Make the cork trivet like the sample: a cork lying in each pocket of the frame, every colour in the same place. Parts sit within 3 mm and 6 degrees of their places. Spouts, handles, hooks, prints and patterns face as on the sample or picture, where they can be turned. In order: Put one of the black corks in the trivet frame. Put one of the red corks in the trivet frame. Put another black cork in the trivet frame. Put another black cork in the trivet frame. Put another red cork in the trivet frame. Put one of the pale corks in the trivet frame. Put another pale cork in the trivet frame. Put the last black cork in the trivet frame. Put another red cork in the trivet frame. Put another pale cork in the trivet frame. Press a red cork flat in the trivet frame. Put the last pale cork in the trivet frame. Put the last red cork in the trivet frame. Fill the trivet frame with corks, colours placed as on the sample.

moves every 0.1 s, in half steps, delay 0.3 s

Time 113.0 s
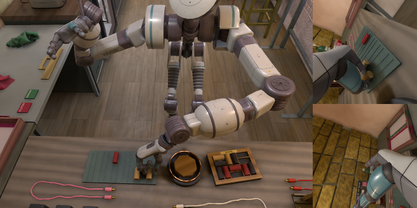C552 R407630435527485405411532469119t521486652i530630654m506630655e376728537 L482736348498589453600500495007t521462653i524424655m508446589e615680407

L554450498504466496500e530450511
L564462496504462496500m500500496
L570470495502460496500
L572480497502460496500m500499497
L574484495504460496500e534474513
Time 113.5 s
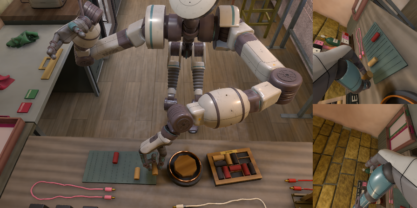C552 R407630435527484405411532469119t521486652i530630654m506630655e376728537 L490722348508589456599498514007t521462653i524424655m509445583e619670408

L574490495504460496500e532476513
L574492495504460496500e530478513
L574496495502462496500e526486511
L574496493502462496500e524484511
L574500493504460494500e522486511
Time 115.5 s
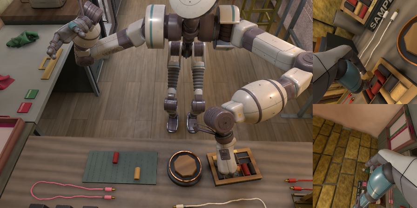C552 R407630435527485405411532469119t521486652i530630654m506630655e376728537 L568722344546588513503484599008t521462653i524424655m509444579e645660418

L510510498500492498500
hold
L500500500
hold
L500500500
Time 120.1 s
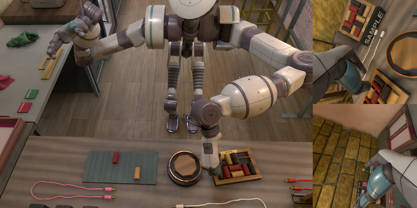C552 R407630435527485405411532469119t521486652i530630654m506630655e376727537 L550715345548588500525486596014t521466653i523418655m509446593e636656415

L416498509496540504500e474510489
L416498509496540504500e472508489
L416500507498540506500e470512489
L418504507498540506500e470512489
L418506507498540504500e472518489
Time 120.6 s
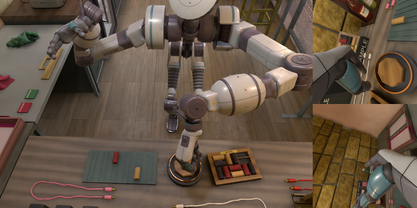C552 R407630435527485405411532469119t521486652i530630654m506630655e376728537 L528714346543589482557489581014t521466653i523418655m509446593e629657413

L418506505496540504500e468516489
L418510505496540506500e470522489
L420512505498540506500e466520489
L422516507498540506500
L422522505498540504500
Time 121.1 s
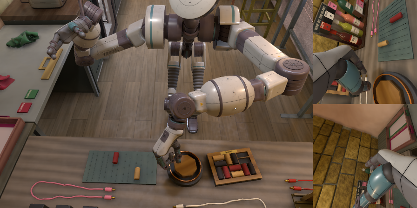C552 R407630435527485405411532469119t521486652i530630654m506630655e376728537 L505714347531589467582492556014t521466653i523418655m509446593e621660410

L424530505496540504500
L428536503496538504500e466536491
L438540504498536504500e472536493
L450538502498532504500e472536493
L464534501498524504500e482532495
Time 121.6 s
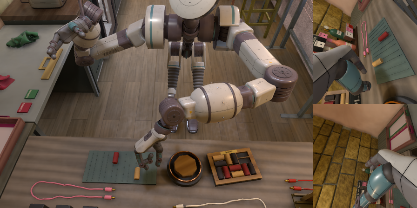C552 R407630435527485405411532469119t521486652i530630654m506630655e376727537 L486718348516589457596496528014t521466653i523418655m509446593e611667407

L474526501498518504500
L482518501500512502500
L488510502500508502500
hold
L500502500
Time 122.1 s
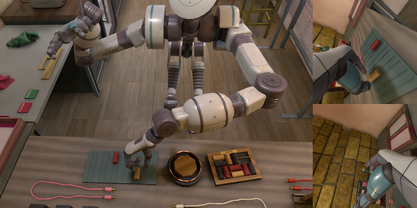C552 R407630435527485405411532469119t521486652i530630654m506630655e376728537 L471727349501588453600499499014t521466653i523418655m509446593e605675405

hold
hold
L498514500
L496528500
L496536500
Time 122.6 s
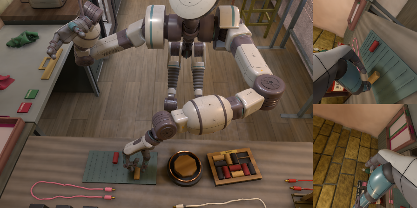C552 R407630435527485405411532469119t521486652i530630654m506630655e376728537 L470729349498588453600500496014t521466653i523418655m509446593e604677405

L498532500
L500526500
L500518500
L500508500
hold
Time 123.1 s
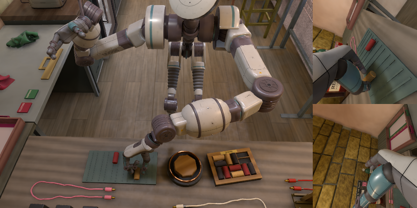C552 R407630435527485405411532469119t521486652i530630654m506630655e376728537 L469735349498588453600500496014t521466653i523418655m509446593e603680405

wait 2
Lt500496500i500503500
Lt500494500i500505500
Li501505500
Lt500495500i501505500
Lt500497499i500503499m500500499
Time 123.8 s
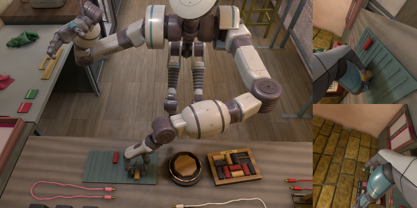C552 R407630435527485405411532469119t521486652i530630654m506630655e376728537 L469737349498588453600500496013t521466653i523418655m509446593e603682405

Lt501493498i501506498m500500497
Lt501490497i501509497m500501496
Lm500501496
L500494500t501490497i502510497m500500496e498488500
L500484500m500500496
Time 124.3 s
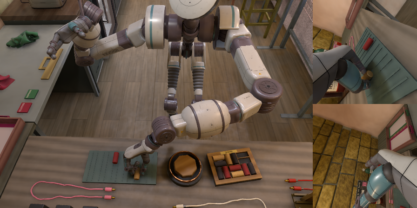C552 R407630435527485405411532469119t521486652i530630654m506630655e376728537 L469737349498588453600500496007t521461653i523422655m509446591e603682405

L502468500m500500496
L508456502500496500500
L522440503500488500500i501509498m500500496
L544434506498476502500
L566442509496468504500m500500496e556456510
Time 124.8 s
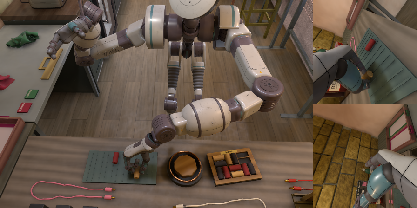C552 R407630435527485405411532469119t521486652i530630654m506630655e376728537 L469733349498588453600500496006t521461653i524423654m509447585e604679405

L582456509496464504500e569462515
L590468509496462504500m500499498e571472517
L594478510496460504500
L594488510496460502500
L594492510496460502500m500498499
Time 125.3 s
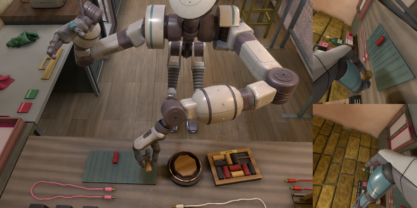C552 R407630435528484405411532469119t521486652i530630654m506630655e376728537 L485719350508587451598503520006t521461653i524422655m509446580e615670407

L594494510494460502500e553494518
L596496510494460502500e553490520
L594496508496460502500e551494520
L596498508496460502500e547498520
L596502508496458502500e545498520
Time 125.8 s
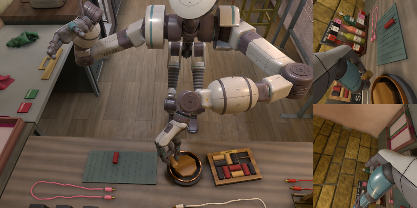C552 R407630435527485405411532469119t521486652i530630654m506630655e376728537 L509716353522585452585508553007t521461653i524422655m509444579e632668412

L596502508496458502500e543498520
L594502508496460502500e541502520
L594506508496460502500e541506520
L594506508496460502500e537504519
L596508508498460502500e533506519
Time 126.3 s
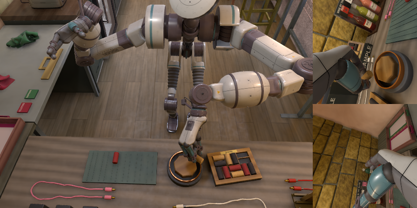C552 R407630435527485405411532469119t521486652i530630654m506630655e376728537 L534715355534584459561514578008t521461653i524422655m509444579e645667417

L596508508496458502500e533506519
L596512506496458502500e533512519
L594520508496460502500e531516519
L594526506498460502500e529514519
L588530505498462500500e527516517
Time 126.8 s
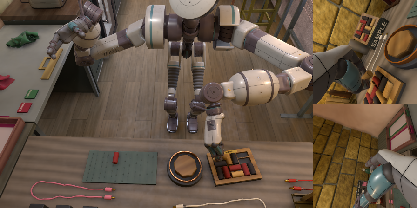C552 R407630435527485405411532469119t521486652i530630654m506630655e376728537 L557716358543584467533519593008t521461653i524422655m509444579e655669423

L576532505498464500500e522520513
L560532504498470500500e514518509
L544530502498478500500e510514506
L530524501500484500500
L520518501500490500500
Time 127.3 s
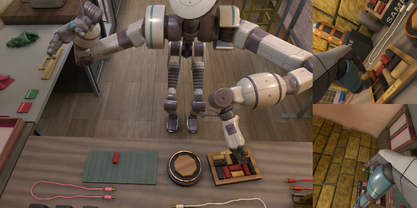C552 R407630435527485405411532469119t521486652i530630654m506630655e376728537 L581723360549585481497523597008t521461653i524422655m509444579e664674428

L510510500500494500500t502491498
L504504500
hold
hold
L496510500500500498500
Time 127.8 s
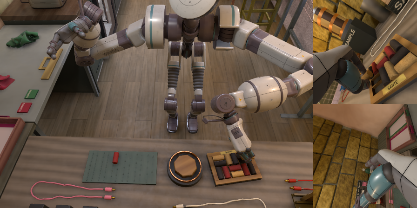C552 R407630435527485405411532469119t521486652i530630654m506630655e376728537 L587727361551585486486524596008t522461653i524422655m509444579e666676430

L494518498500498498500
L494522498
L496520498
L498516502
L500512502
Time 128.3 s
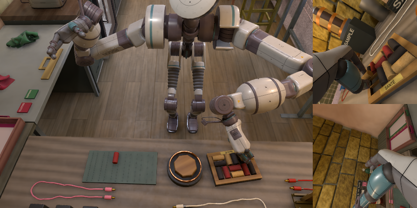C552 R407630435527485405411532469119t521486652i530630654m506630655e376728537 L587729361551585486486524596008t522461653i524422655m509444579e664677429

hold
hold
hold
Lt501493498i500507498
Lt500498499i500502499
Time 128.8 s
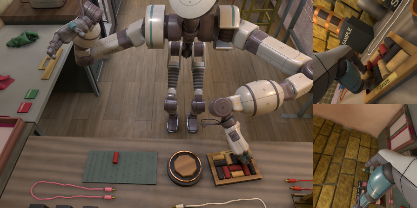C552 R407630435527485405411532469119t521486652i530630654m506630655e376728537 L586733361552584486486524596008t522461653i524422655m509444579e664679428

Lt500501500i500499500
hold
Lt500501500i500499500
Li500499500
Lt500503500i500497500
hold
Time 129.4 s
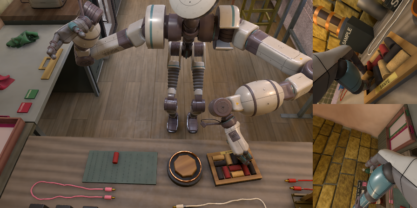C552 R407630435527485405411532469119t521486652i530630654m506630655e376728537 L586733361552585486486524596010t522463653i524421655m509444579e664679428

Li500499500m500501503
Lm500502508
L500498500m500502509
L500490500m500501509
L498478500i499500500m500500506e500484500
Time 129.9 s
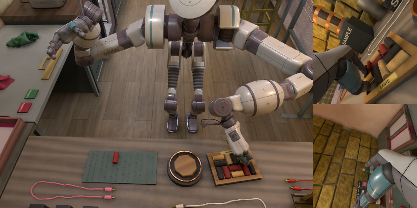C552 R407630435527485405411532469119t521486652i530630654m506630655e376728537 L586733361552585486486524596014t522465653i524418655m509444579e664679428

L486464501500504500500m500500503e492478496
L468458503502508500500m499499503e484476489
L440464504502518498500e473480481
L416476505504526498500e463484475
L398488508504534496500e453486470
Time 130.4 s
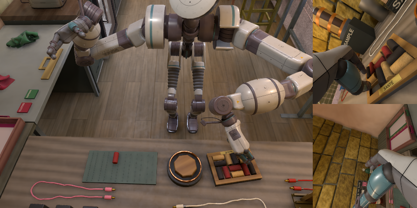C552 R407630435527485405411532469119t521486652i530630654m506630655e376728537 L586728361551585486487524596013t522466653i523418655m509446591e663677428

L390492508504538496500e451488470
L388496508504540496500e447490470
L388496508506540498500e449492472
L388498508506540498500e451494474
L390496508504540498500e449494476
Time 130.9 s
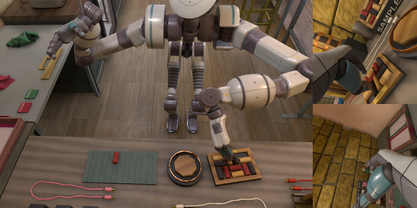C552 R407630435527485405411532469119t521486652i530630654m506630655e376728537 L564723362549584476511521597014t522466653i523418655m508445593e653672421

L390498508504540498500e451494478
L390500508506542498500e451496480
L390500508506542498500e449498480
L392502508504542498500e445502480
L392502506504540498500e447500482
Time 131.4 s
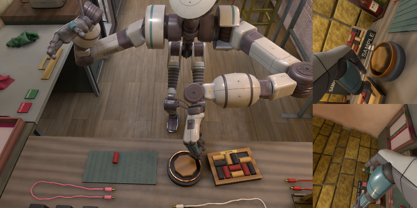C552 R407630435527485405411532469119t521486652i530630654m506630655e376728537 L535722363542584464544516588014t522466653i523418655m508445593e639670414

L390498506506540498500e447496484
L392498506506540498500e444496486
L392504506506542498500e444504486
L392504504504542498500e443508486
L392506506504542498500e438506488
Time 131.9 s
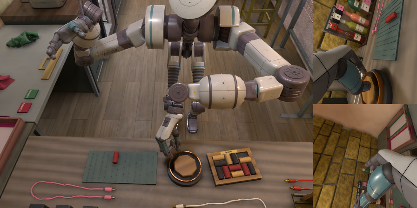C552 R407630435527485405411532469119t521486652i530630654m506630655e376727537 L506722364530584455573510568014t522466653i523418655m508445593e624669409

L392506506506540498500e434506489
L392502504506540498500e432504491
L392510506506540498500e430508493
L394512504504540498500e430508495
L402514502504538498500
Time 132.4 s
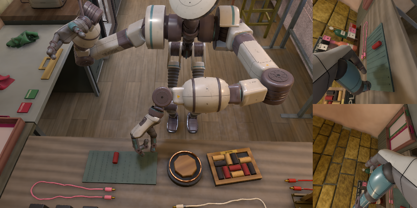C552 R407630435527485405411532469119t521486652i530630654m506630655e376727537 L478722366517586451592504539014t522466653i523418655m508445593e608669406

L416518501504532498500
L434516499504526500500
L452518502504520502500
L472516501502514502500
L484510499500508500500
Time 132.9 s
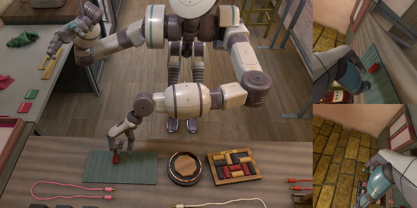C552 R407630435527485405411532469119t521486652i530630654m506630655e376728537 L452726367504587452600499507014t522466653i523418655m508445593e589671405

hold
L498502500
hold
hold
L498514500e498502500
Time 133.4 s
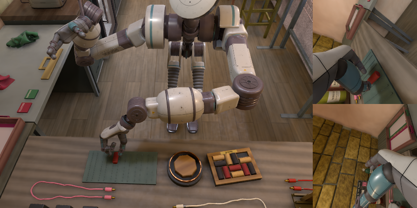C552 R407630435527485405411532469119t521486652i530630654m506630655e376728537 L444729367499588453600499496014t522466653i523418655m508445593e583675405

L496528500e496508500
L496536500
L498534498
L500526500
L500516500
L500506500
